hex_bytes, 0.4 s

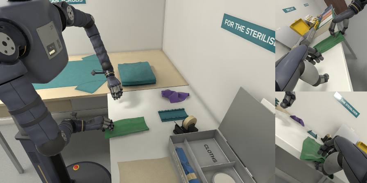R -172 742 739, 62 77 17, 74 -64 21, 23, tips 15 29 124, 21 65 125, 4 67 125, -13 63 122, -27 65 109. L -162 692 971, 14 94 -32, -39 35 85, 42, tips 15 -18 124, 21 -75 125, 4 -75 126, -13 -76 122, -28 -78 109. Base. Camera 1611, -1 56 83, 100 1 0

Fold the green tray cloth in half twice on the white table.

800842799800800800D7F80180180A8007FB8048007F07FF8007DD8008007F08008008008008008008008F6800800800800800800800800800800800800800800800800800800
